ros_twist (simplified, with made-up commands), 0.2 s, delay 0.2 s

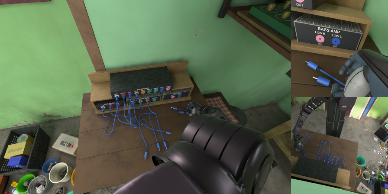R 247 -518 29, 36 34 -87, 68 -73 0, 11, tips 14 23 91, 14 56 92, 5 37 63, -9 33 56, -18 33 50. Base. Head -41 54. Camera 104 -52 745, 45 -38 -81, -65 -76 0

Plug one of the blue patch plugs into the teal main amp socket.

twist: {linear: {x: 0.013, y: 0.009, z: -0.067}, angular: {x: -0.06, y: 0.02, z: 0.02}}
gripper: {position: 0.011}
thumb: {thumb_x: 0.000, thumb_y: 0.000, thumb_z: 0.000}
index: {index_x: 0.000, index_y: 0.000, index_z: 0.000}
middle: {middle_x: 0.000, middle_y: 0.000, middle_z: 0.000}
ring: {ring_x: 0.000, ring_y: 0.000, ring_z: 0.000}
little: {little_x: 0.000, little_y: 0.000, little_z: 0.000}
cmd_vel: {linear: {x: 0.000, y: 0.000}, angular: {z: 0.00}}
head: {pan: 0.00, tilt: 0.00}
